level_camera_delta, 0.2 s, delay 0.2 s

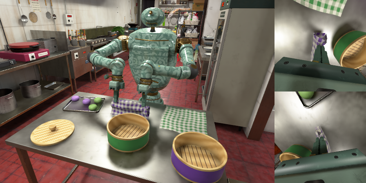R -124 466 885, -7 98 -21, 31 22 92, 2. L 44 465 835, -7 98 -20, -29 -21 -93, 2. Base. Camera 554, 1 42 91, 100 -1 0

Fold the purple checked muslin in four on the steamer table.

R501501500500500500503 L501501501500500500501 B500500500
